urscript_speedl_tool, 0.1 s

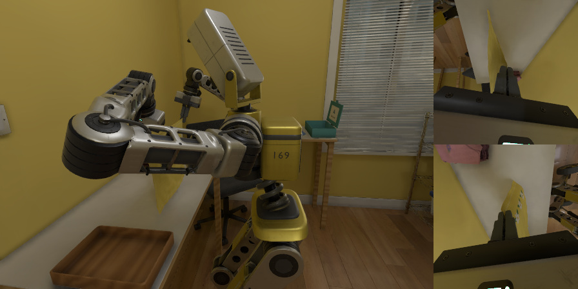R -165 206 1112, -32 95 -3, 94 31 -16, 2. L -232 197 741, -18 84 51, -94 -30 16, 1. Base. Camera 1302, -1 29 96, 100 4 0

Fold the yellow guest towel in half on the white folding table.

speedl(in_tool([0.005, -0.017, 0.066, -0.14, -0.02, 0.01]), a=5) # right
rq_move(243) # right
speedl(in_tool([0.031, 0.020, 0.054, 0.10, -0.03, -0.06]), a=5) # left
rq_move(255) # left
set_base([0.000, 0.000, 0.00])
